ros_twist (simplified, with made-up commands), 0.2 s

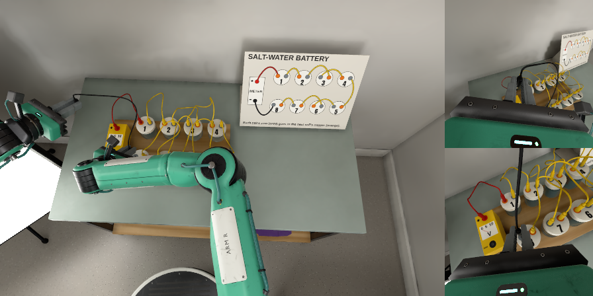R 653 83 150, 64 -27 -72, -38 -92 0, 10. L 719 186 345, 73 -51 -45, -59 -80 -6, 11. Base. Camera 274 -197 1062, 38 -3 -93, -5 -100 1

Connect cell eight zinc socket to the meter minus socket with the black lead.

right_twist: {linear: {x: 0.002, y: 0.001, z: -0.052}, angular: {x: 0.00, y: 0.01, z: -0.04}}
right_gripper: {position: 0.000}
left_twist: {linear: {x: 0.011, y: 0.004, z: -0.047}, angular: {x: -0.17, y: 0.11, z: 0.05}}
left_gripper: {position: 0.000}
cmd_vel: {linear: {x: 0.000, y: 0.000}, angular: {z: 0.00}}
